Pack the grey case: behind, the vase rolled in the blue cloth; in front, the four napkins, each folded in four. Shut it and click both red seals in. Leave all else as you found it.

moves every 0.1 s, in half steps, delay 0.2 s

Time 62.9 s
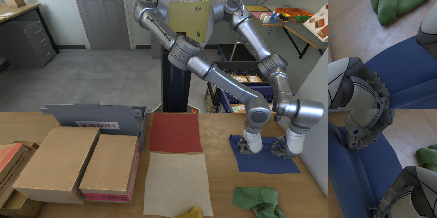C544 R587662358479589541541547421000t517543633i518559634m507548568r489547560e519572406 L624662355495588547490453588000t519449631i525437636m506441634r489443631e637607442

R498496500t499495501i499504501m500497507r500499506 L498494498t497515503m500494501
Rt499492501i499507501m500500510r500497508 L498494498t498511502i500496501m500495501r500495500
R498494500m500501508r500498507e512520510 L498494498t499505500i500497500
Rt499493500i499506500m500501504e512524512 L498496498t499503500i500495500m500496500r500495500
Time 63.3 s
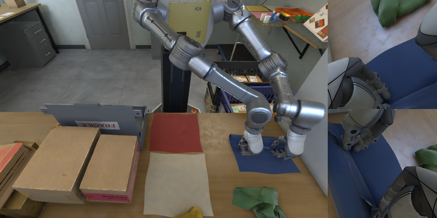C544 R588661357479588542541547422000t517539634i517563635m507546575r489544567e520572406 L624661354495588547490453588012t516464634i525436636m507435635r489435631e636607441

R496496502m500500502
Rm500500501 L498496500i500498500
R496498504500500500500
hold
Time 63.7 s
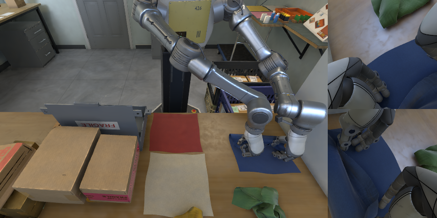C544 R588661356479588542541547422009t516532634i516568635m507547580r489543571e520574407 L624661354495588547490453588019t516467634i525431635m507431635r489431631e636606440

hold
hold
hold
R496490502 L498490500498500500500t500501500
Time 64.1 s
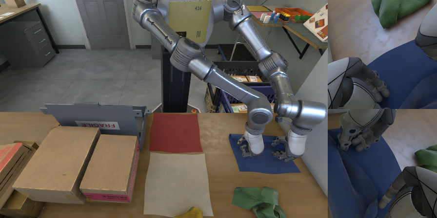C544 R588661356479588542541547422009t516532634i516568635m507547580r489543571e521575408 L624661354495588547490453588019t516467634i525431635m507431635r489430631e636606440

R496482500498500498500t500499500i500501500 L498484498i500499500m500499500r500499500
R494472498496500498500 L496476496496500498500t500501500
R492466498494500498500t500498500i500502500 L496468494494500498500t500501500i500499500m500499500
R492462500494500496500 L496462498494500500500t500502500i500498500m500499500r500499500
